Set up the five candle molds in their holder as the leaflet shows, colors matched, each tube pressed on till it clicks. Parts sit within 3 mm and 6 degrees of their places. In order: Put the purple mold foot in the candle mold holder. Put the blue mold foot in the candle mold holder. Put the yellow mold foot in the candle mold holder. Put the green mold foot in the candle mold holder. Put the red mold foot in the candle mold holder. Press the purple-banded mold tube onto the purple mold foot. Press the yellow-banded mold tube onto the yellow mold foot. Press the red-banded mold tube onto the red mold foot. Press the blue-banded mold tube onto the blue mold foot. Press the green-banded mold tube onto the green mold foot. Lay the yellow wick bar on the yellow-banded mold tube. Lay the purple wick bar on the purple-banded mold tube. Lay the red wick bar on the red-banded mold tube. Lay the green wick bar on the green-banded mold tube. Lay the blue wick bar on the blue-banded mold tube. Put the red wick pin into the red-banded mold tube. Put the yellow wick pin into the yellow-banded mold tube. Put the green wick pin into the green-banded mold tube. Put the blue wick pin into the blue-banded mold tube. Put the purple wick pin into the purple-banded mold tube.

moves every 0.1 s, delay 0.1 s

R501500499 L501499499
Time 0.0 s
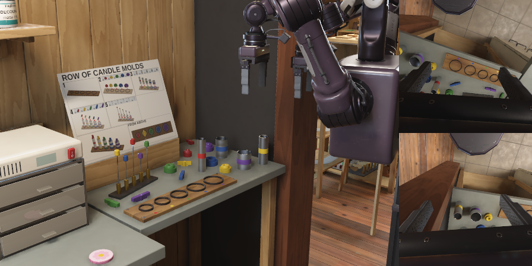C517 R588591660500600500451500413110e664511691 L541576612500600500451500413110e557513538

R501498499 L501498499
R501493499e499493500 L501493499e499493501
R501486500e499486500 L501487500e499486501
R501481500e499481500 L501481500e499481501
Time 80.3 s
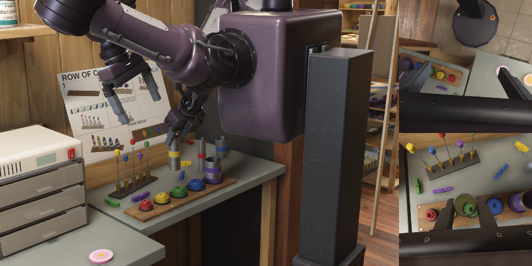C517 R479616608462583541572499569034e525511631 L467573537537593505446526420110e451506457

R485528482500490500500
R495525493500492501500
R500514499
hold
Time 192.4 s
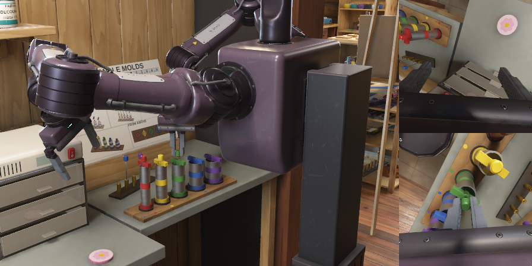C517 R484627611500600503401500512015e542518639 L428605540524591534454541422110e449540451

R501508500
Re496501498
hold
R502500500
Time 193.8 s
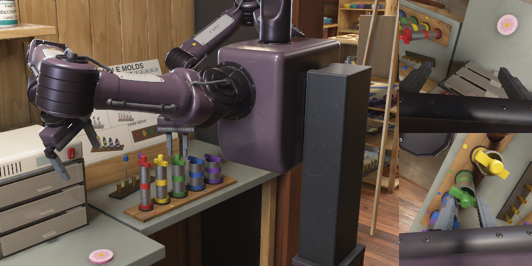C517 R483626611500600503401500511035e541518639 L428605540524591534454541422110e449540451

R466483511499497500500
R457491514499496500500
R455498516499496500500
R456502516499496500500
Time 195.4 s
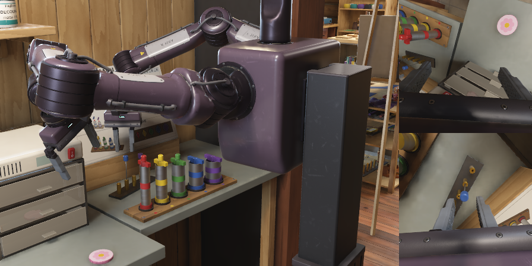C517 R442629625500600500400500499035e515531619 L429605540524591534454541422110e449540451

R503518500500499500500
R502510500
hold
hold
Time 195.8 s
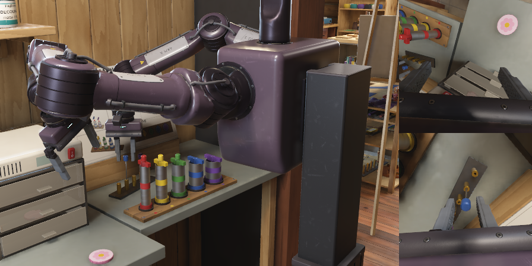C517 R442635625500600500400500498035e514535620 L428605540524591534454541422110e449540451

hold
R502499500500500500466
hold
hold
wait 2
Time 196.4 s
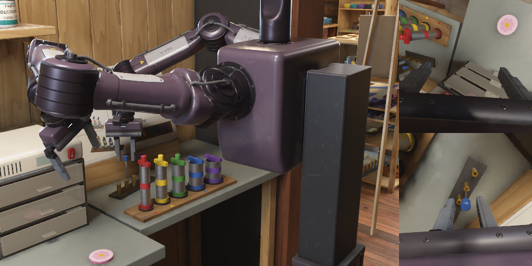C517 R442635625500600500400500498035e514535620 L428605540524591534454541422110e449540451

hold
hold
hold
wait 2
R503485500
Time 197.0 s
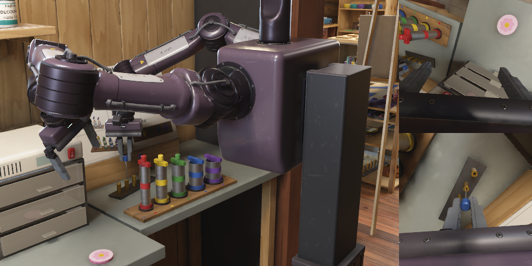C517 R442635625500600500400500498015e514535620 L428605540524591534454541422110e449540451

R503470500
R505459500
R509454500
R519455500
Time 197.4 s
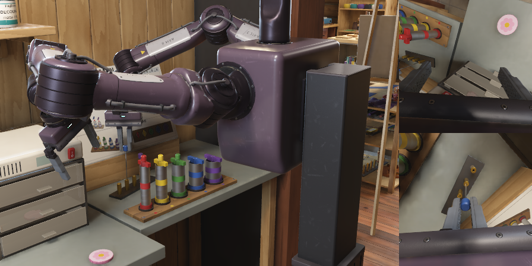C517 R442624625500600500400500498015e517528620 L428605540524591534454541422110e449540451

R530461500
R541471500
R548480500
R551488500
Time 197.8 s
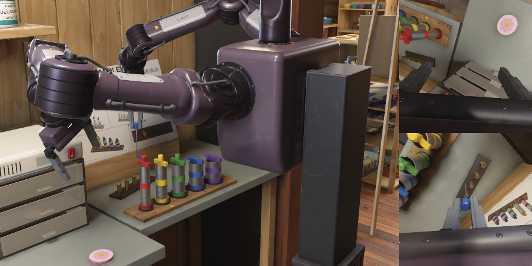C517 R454607625500600500400500498015e529514625 L428605540524591534454541422110e449540451

R551493499
R552496499
R552497499
R551499499499501500500
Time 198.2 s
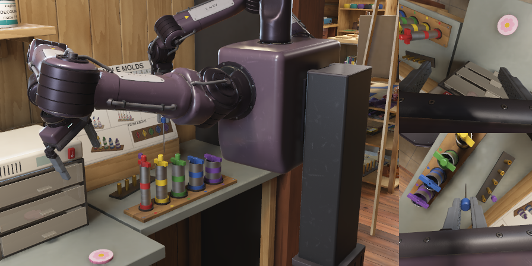C517 R476604625500600500400500498015e548508635 L429605540524591534454541422110e449540451

R547501499
R537504499
R526506499500500499500
R513504500
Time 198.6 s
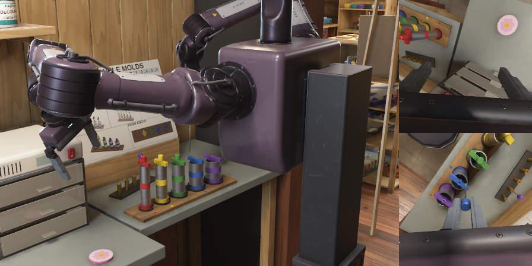C517 R495604624499600500400499499015e565508641 L429605540524591534454541422110e449540451

R504501500
hold
hold
R502502500
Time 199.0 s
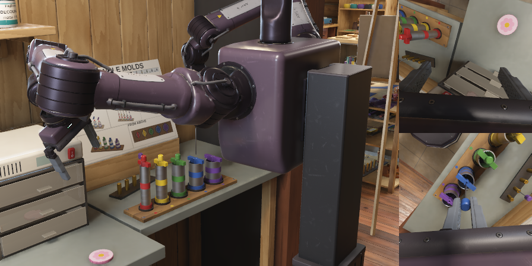C517 R498605624500600500400500499015e567508642 L428605540524591534454541422110e449540451

R501505501500500499500
R500507501
R500507500
R501507500
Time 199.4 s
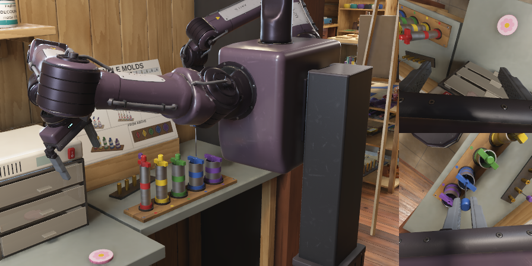C517 R497607624501600500400501499015e565509642 L429605540524591534454541422110e449540451

R502507500
R503513500e494513508
R502521500e492520513
R501527501e489519511
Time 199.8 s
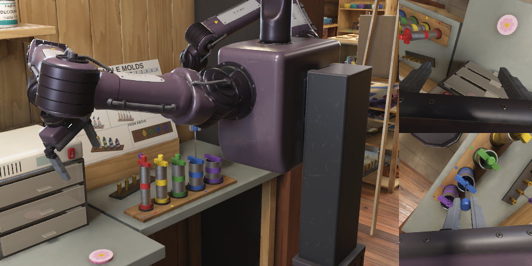C517 R497612624501600500400501499015e563512644 L429605540524591534454541422110e449540451

R501529501e488516507
R502527500e490518508
R502522500e493520509
R502515500e494515506
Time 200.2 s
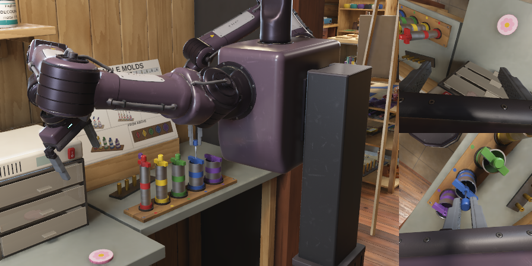C517 R497624625502600500400502499015e559520648 L428605540524591534454541422110e449540451

R502511500
R501509500
R501509500
R501508500
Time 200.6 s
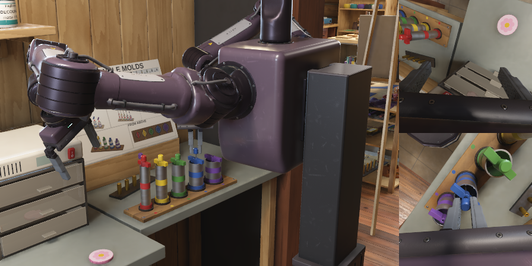C517 R497630625501600500400501499015e557525650 L429605540524591534454541422110e449540451

R502507500
R502504500
hold
hold
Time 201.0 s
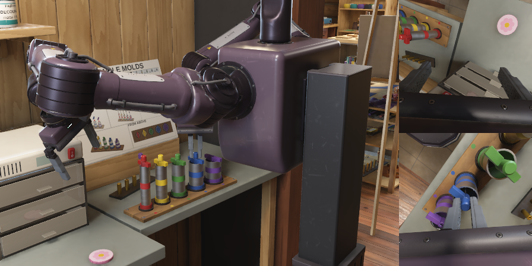C517 R497633625501600500400501499015e556526650 L428605540524591534454541422110e449540451

R501499500500500500512
hold
hold
hold
R502500500
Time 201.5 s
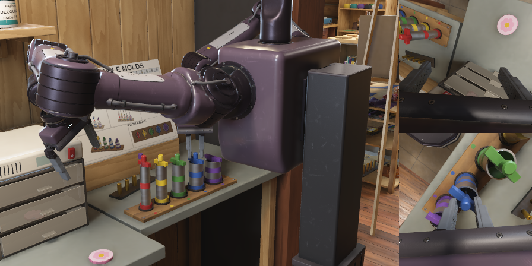C517 R497633625501600500400501499027e556526650 L428605540524591534454541422110e449540451

hold
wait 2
R499485501500500501507
R494473502
R479475508
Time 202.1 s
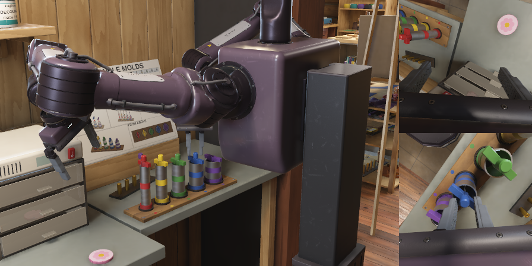C517 R496629625500600500400500499027e557525650 L428605540524591534454541422110e449540451

R463484514
R454492517
R452498517
R452502517
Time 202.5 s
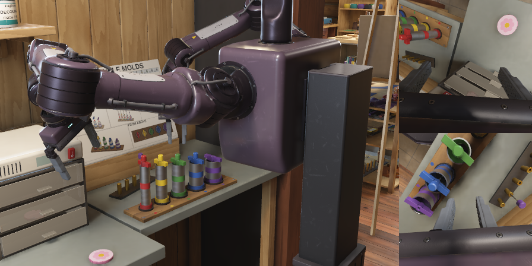C517 R480623631501600500400501499034e549523646 L428605540524591534454541422110e449540451

R453503517501500501500
R456505517
R460508516
R469512512
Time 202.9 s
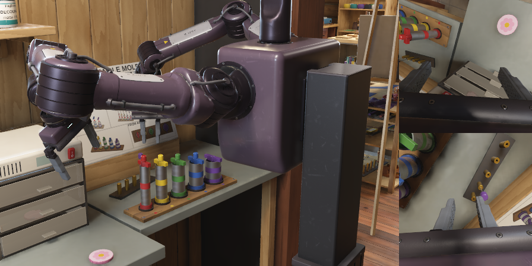C517 R459625638501600500400501499034e532527638 L428605540524591534454541422110e449540451

R480514508
R492509504
R500502501500500502500
hold
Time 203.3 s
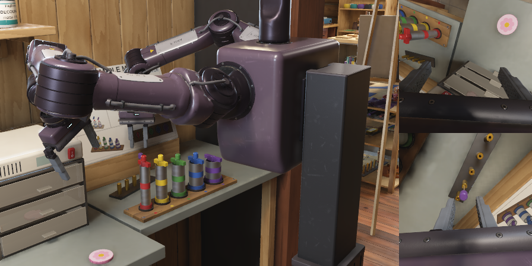C517 R450630641500600500400500499034e522534631 L428605540524591534454541422110e449540451

hold
R503509500500500500500
R504519500
R504522501
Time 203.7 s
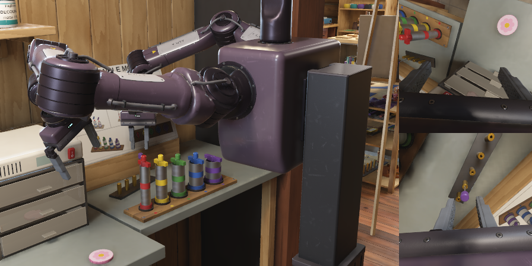C517 R451632641500600500400500498034e523534632 L429605540524591534454541422110e449540451

R503518501
R502510500500500500500
hold
hold
